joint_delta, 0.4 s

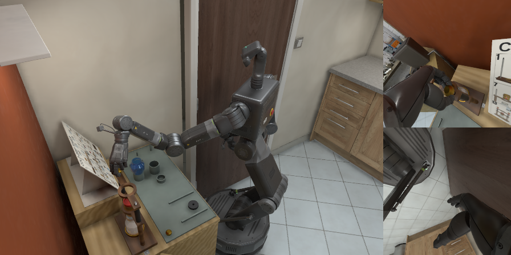R joints -15 8 -30 100 -16 -115 21, 92 -196 717, -81 -41 -42, 54 -26 -80, 96, tips 15 -12 123, 21 106 124, 4 106 125, -13 107 122, -28 104 102. L joints 56 35 31 73 -47 -110 44, 347 707 1129, 0 1 -100, 44 -90 -1, 22, tips 15 -27 124, 24 -63 125, 6 -64 125, -10 -43 56, -22 -42 51. Torso joints 383. Base. Camera -422 1314 2055, 42 -68 -59, -85 -53 0

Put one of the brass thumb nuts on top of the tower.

R500500500499500500500500 L493474534505471529495485t502481494i498510497m500507497r500500500l500500500
